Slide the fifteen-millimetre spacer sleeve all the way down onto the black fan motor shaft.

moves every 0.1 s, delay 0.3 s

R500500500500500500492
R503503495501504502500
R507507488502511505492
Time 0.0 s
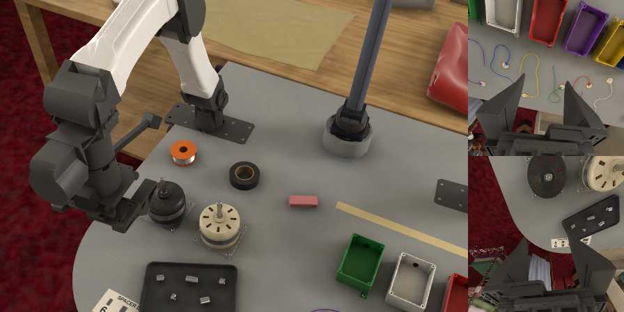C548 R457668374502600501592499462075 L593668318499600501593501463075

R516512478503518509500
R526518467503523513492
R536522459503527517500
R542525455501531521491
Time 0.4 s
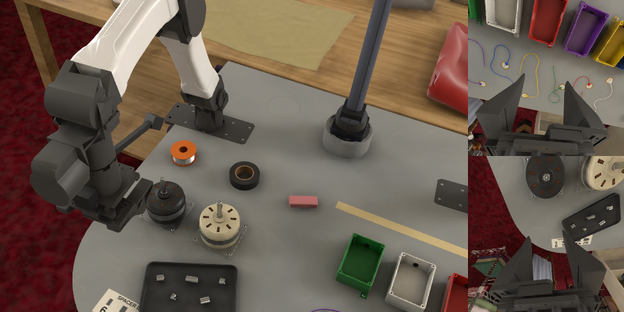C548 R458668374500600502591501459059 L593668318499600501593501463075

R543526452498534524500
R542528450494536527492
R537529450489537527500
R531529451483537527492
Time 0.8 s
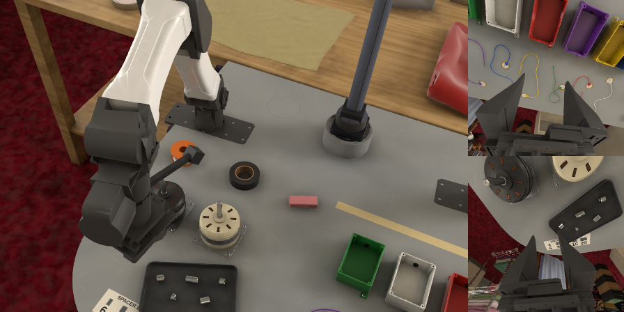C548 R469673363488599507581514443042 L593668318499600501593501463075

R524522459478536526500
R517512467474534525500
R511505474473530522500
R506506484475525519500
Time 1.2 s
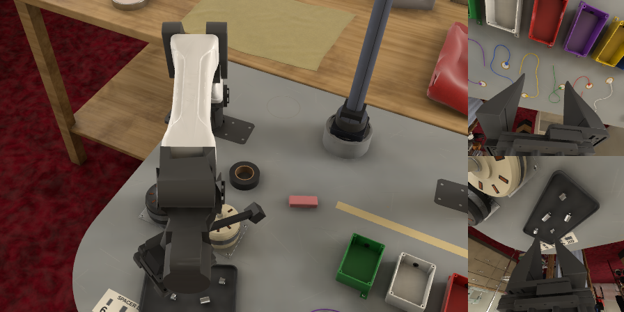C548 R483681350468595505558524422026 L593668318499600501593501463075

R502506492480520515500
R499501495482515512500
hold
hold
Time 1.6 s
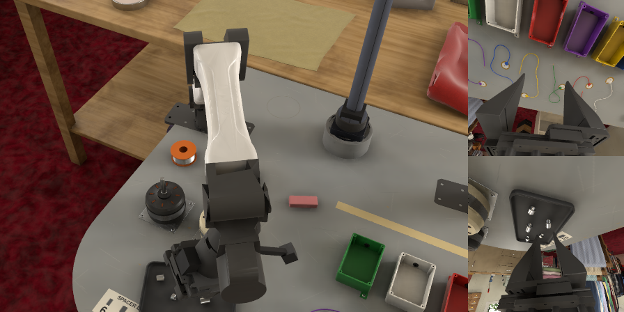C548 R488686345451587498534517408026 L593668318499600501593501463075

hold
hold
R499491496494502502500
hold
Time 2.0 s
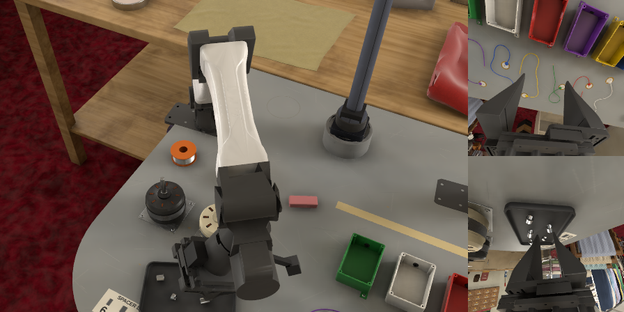C548 R488688345444583495524511404026 L593668318499600501593501463075

hold
R500497498497501501500
R501505498498500500500
R501511498
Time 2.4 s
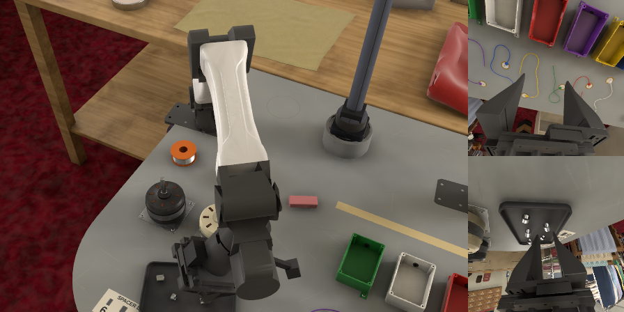C548 R488688344444582494523509403026 L593668318499600501593501463075

R501514498
R501514498
R501512497
R501510498
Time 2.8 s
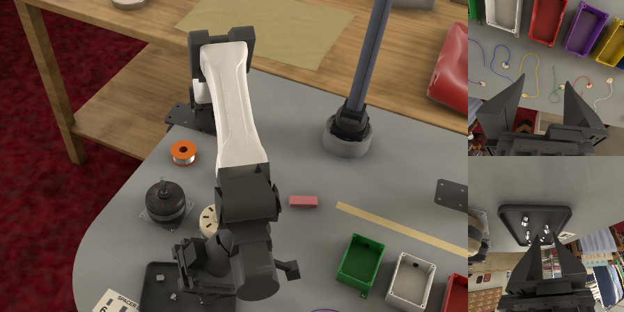C548 R488690344444582494523508403026 L593668318499600501593501463075

R501509500
R501508501
hold
hold
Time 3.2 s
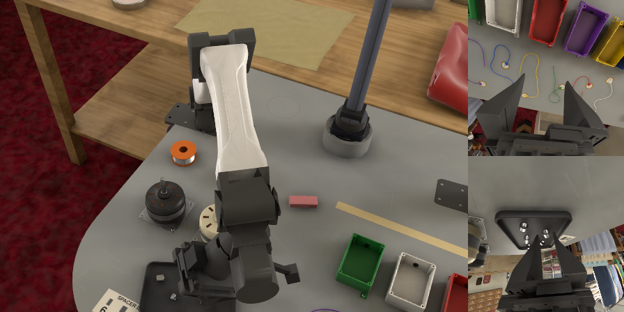C548 R488692344444582493523507403026 L593668318499600501593501463075

hold
R503506501501500498500
R504507501501500497474
R505507501
hold
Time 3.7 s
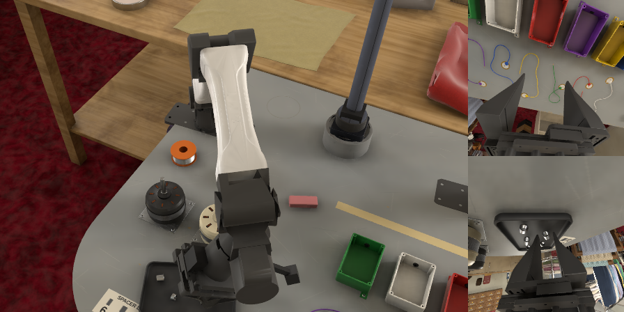C548 R488692344444582492523506403026 L593668318499600501593501463075

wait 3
R502495502502500499500
R501485503502500500500
R501476501
R501470498500500500500
R501474498
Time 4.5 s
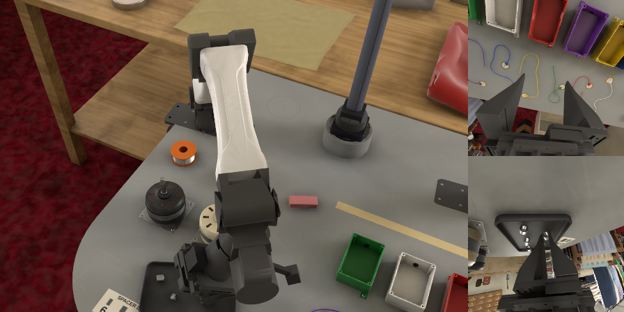C548 R488693344445583492523506403011 L593668318499600501593501463075

hold
hold
hold
R505498504503504493500
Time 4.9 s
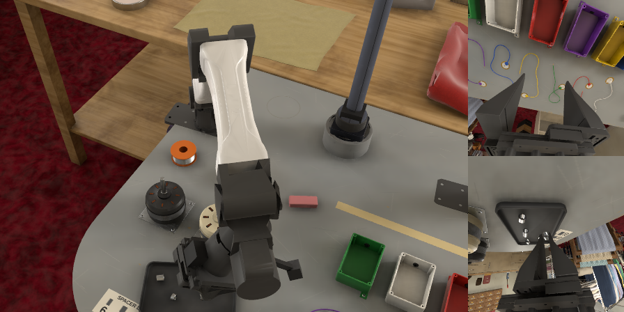C548 R489687343445583492523506403011 L593668318499600501593501463075

R509500506506509485500
R511484505503514475500
R509469506500518467500
R502464517499522462500
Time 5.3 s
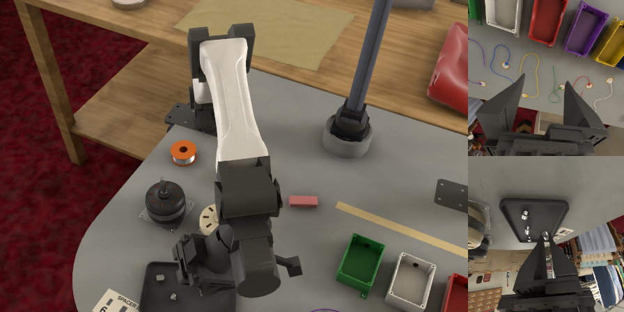C548 R488686344445583495522509403011 L593668318499600501593501463075

R499461529499523458500
R497456541499523456500
R497456551500523454500
R496461552499522453500
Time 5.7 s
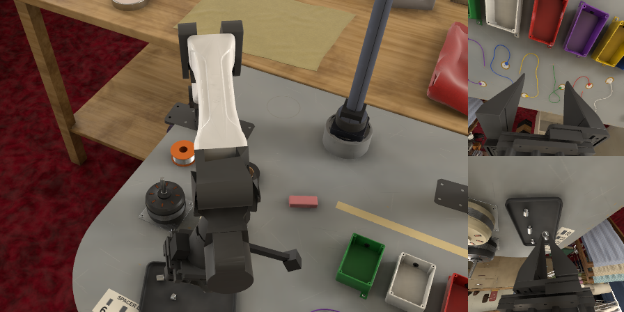C548 R489682345465594502511506401011 L593668318499600501593501463075

R494466550496522454500
R493469547492522455500
R492469544488524457500
R491470541482525459500
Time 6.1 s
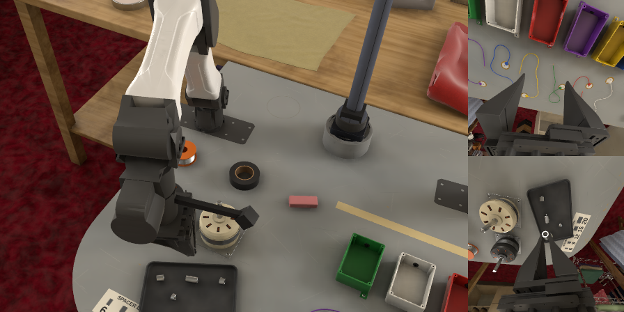C548 R483671357503600505487505401011 L593668318499600501593501463075

R489472537477526462500
R488477534473527465500
R487483530472528469500
R489489524473527474500
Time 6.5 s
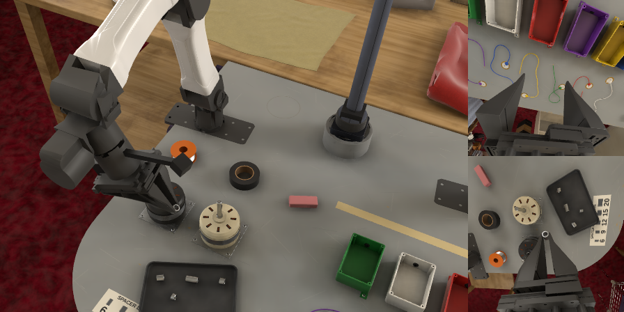C548 R477666373541591495463511408011 L593668318499600501593501463075

R491493518475524480500
R494494511478519486500
R495495506482513491500
R497494502485508495500
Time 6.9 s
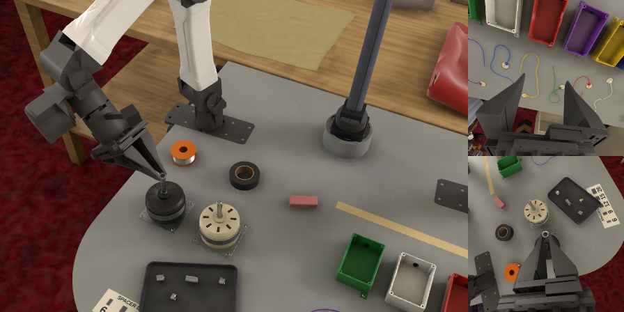C548 R472664385560571464438513422011 L593668318499600501593501463075

hold
hold
hold
hold
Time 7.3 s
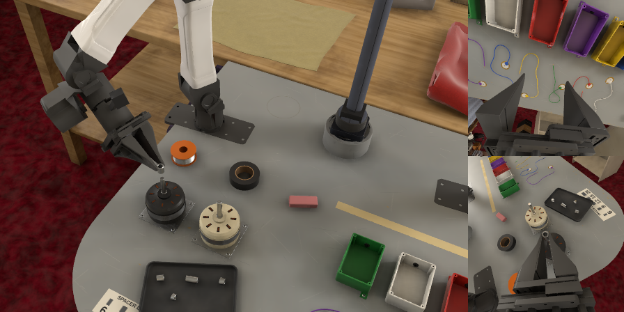C548 R470665389561557445427513433011 L593668318499600501593501463075

R500496499
R500498499497500501500
R501504499499498502500
R502510499501495504500
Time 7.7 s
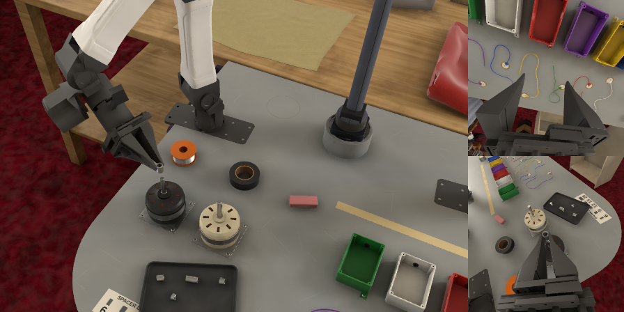C548 R470664389560554441426510433011 L593668318499600501593501463075

R503513499501494505500
R502515500501494505500
R501515501501494504500
R501513502
R501511502
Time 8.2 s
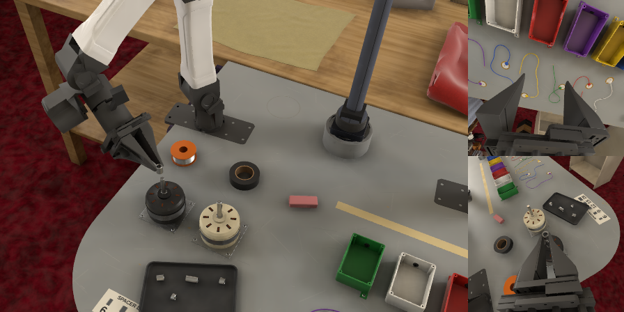C548 R470665389561555443428509432011 L593668318499600501593501463075

R501509501
hold
hold
hold
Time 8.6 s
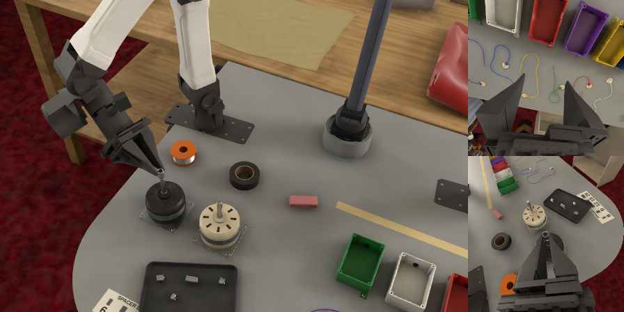C548 R470668389562556445430508429011 L593668318499600501593501463075

hold
R502504501502499498500
R502503501503500496500
hold
R502502501503500496500
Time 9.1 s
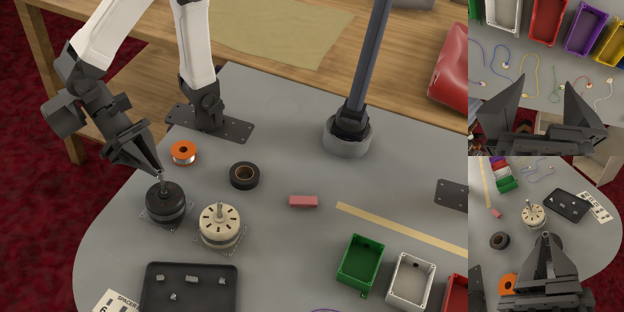C548 R470668389561556445430507429011 L593668318499600501593501463075

hold
R502501501
hold
hold
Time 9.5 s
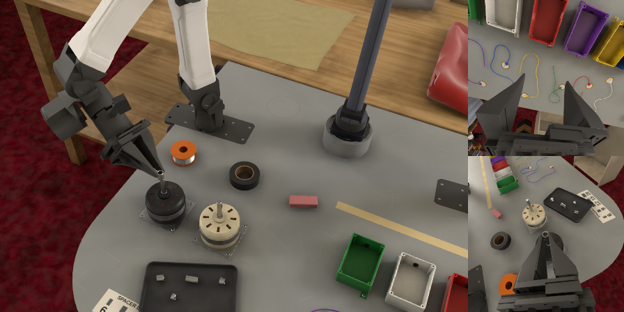C548 R470668389562556445430509429011 L593668318499600501593501463075

R502500501
R503500501502500497500
R503502501503500495500
R502506502505500494500
R499510504506500496500
R497513507507500498500
R496514507507500499500
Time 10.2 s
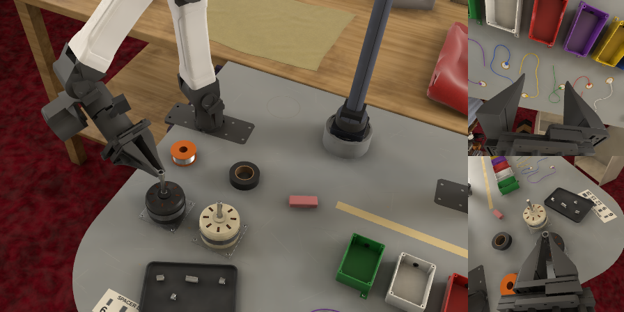C548 R470668389563555445430510429011 L593668318499600501593501463075

R497514506507499499500
hold
R498512506
hold
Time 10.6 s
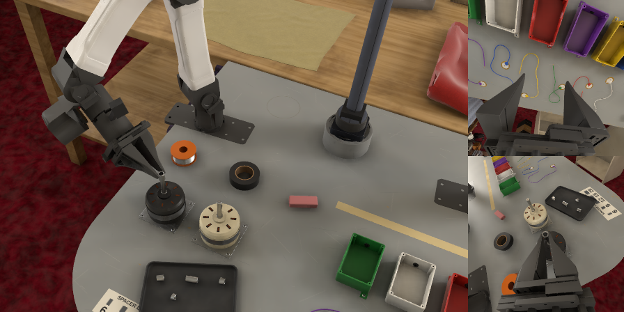C548 R470669389564555446430514430011 L593668318499600501593501463075

hold
R498512505502499506500
R498515504500499510500
R499523504
R499529504502499507500
R499532505
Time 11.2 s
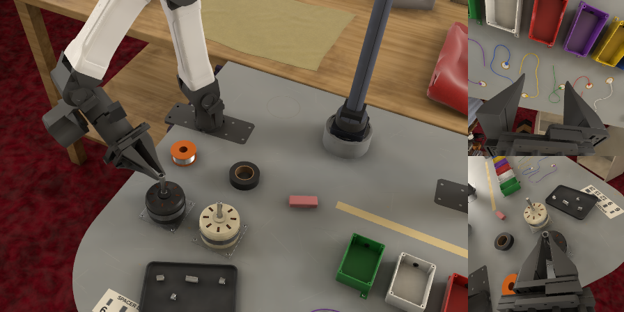C548 R470671389566554447430517430011 L593668318499600501593501463075

R499531505
R499529505505499502500
R500524505
R500519505
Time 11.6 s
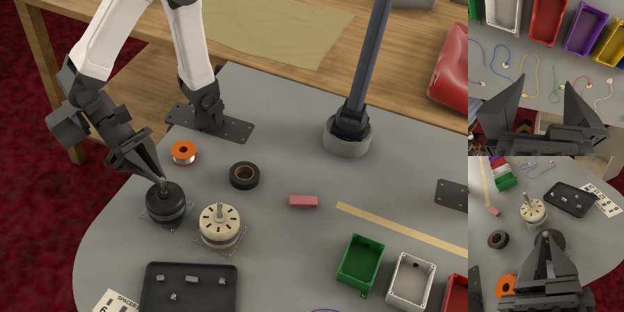C548 R470675389563556446429512430011 L593668318499600501593501463075

R500516505504499502500
hold
hold
R499508503502499501510
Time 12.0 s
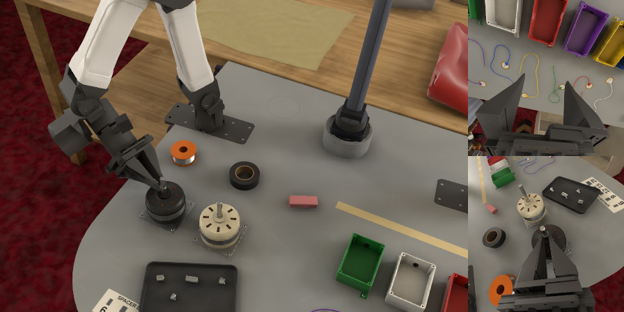C548 R470679389563556446429513430011 L593668318499600501593501463075

R499502501501499501523
R499500500500499501500
hold
hold
R498499500499500501500
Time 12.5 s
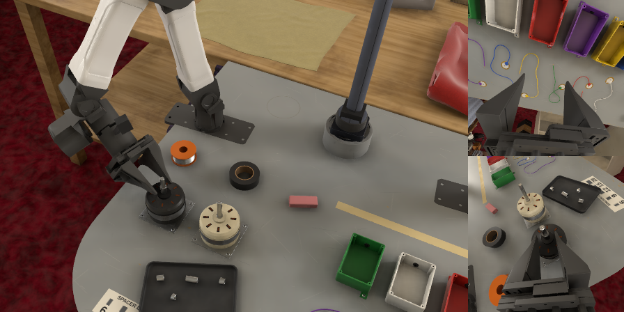C548 R470679389563556446429513431034 L593668318499600501593501463075

R496497502498502503500
R494494504496504506500
R490489508494507510500
R487484512492510513500
R483479515491512515500
R481475518491514517500
R482472518491514516500
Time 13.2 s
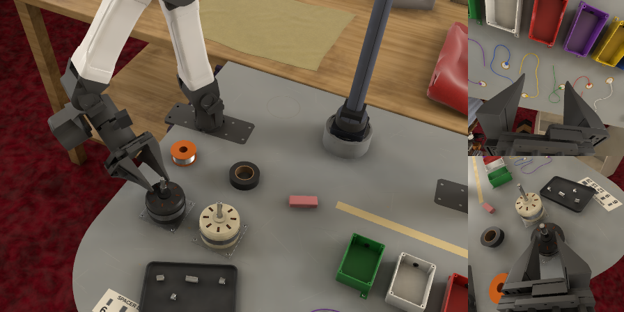C548 R469678391558557442426508433034 L593668318499600501593501463075

R485469518492513515500
R486468515493511514500
R487469511494509512500
R490475506495506509500
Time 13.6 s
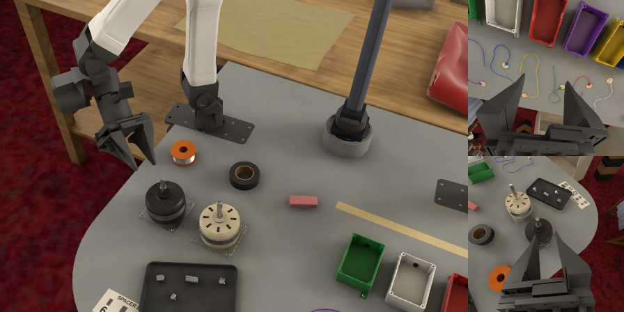C548 R462670395538560430417488446034 L593668318499600501593501463075

R493481502
hold
hold
hold
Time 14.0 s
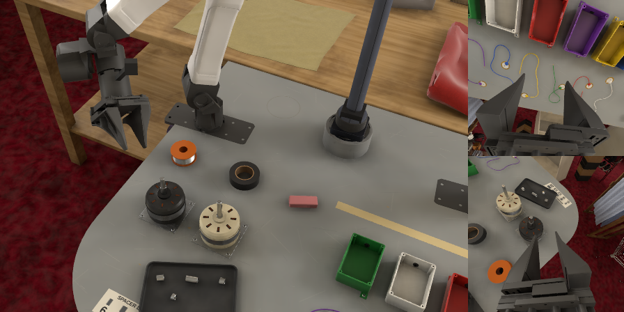C548 R458664399523561424414476454034 L593668318499600501593501463075

hold
hold
hold
hold
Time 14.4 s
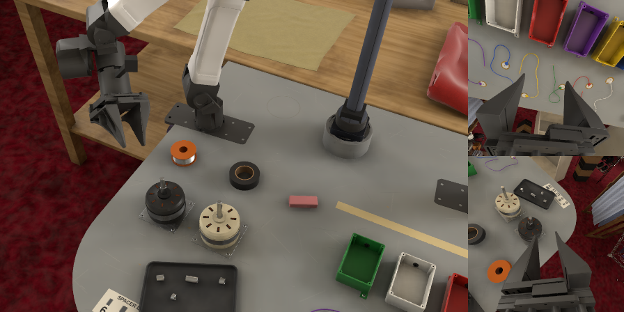C548 R458663399522561424414475455034 L593668318499600501593501463075

hold
hold
hold
hold
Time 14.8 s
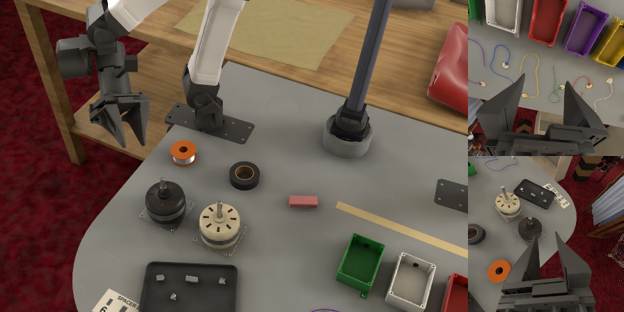C548 R458663399522561424414475455034 L593668318499600501593501463075

done
